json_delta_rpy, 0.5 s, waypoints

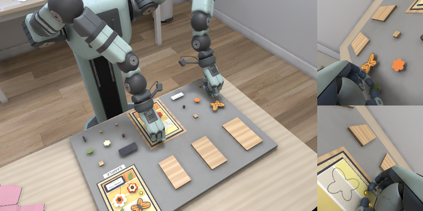R 549 -16 819, 0 0 -100, 100 0 0, 10, tips 14 22 90, 15 50 91, 5 37 57, -8 35 51. L 491 257 829, 0 -1 -100, -100 -1 0, 3, tips 15 -26 90, 16 -47 92, 5 -36 58, -8 -35 51. Base. Camera 1006 -243 1516, -61 32 -73, 51 86 -5

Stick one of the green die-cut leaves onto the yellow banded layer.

{"right": {"position": {"x": -11.0, "y": -28.3, "z": 30.0}, "rotation": {"roll": 0.3, "pitch": -0.1, "yaw": 7.6}, "grip": 0.13, "thumb": {"thumb_x": 0.0, "thumb_y": 0.9, "thumb_z": 1.1}, "index": {"index_x": -1.2, "index_y": 5.7, "index_z": 1.1}, "middle": {"middle_x": 0.0, "middle_y": -1.0, "middle_z": 3.0}, "ring": {"ring_x": 0.0, "ring_y": -1.3, "ring_z": 4.1}}, "left": {"position": {"x": -8.4, "y": -53.2, "z": 20.0}, "rotation": {"roll": 0.2, "pitch": -0.1, "yaw": 16.8}, "grip": 0.00, "thumb": {"thumb_x": 0.0, "thumb_y": -3.0, "thumb_z": -1.0}, "index": {"index_x": 0.1, "index_y": 2.6, "index_z": -1.1}, "middle": {"middle_x": 0.0, "middle_y": 0.0, "middle_z": -0.1}, "ring": {"ring_x": 0.0, "ring_y": -0.1, "ring_z": 0.1}}, "base": {"forward": 0.1, "left": -0.1, "turn_left": 0.0}}
